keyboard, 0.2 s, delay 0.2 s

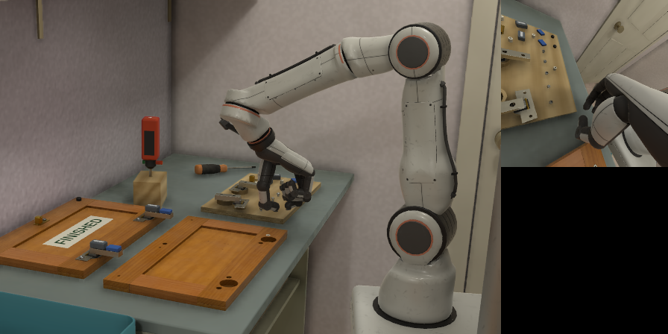R 93 552 1623, -2 100 -3, 88 3 47, 5, tips 24 47 155, 26 86 157, 9 61 106, -14 57 94, -30 55 85. Camera 1391, 1 26 96, 100 -3 0

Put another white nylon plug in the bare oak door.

> d8 w46 k2 q1 j3 x1
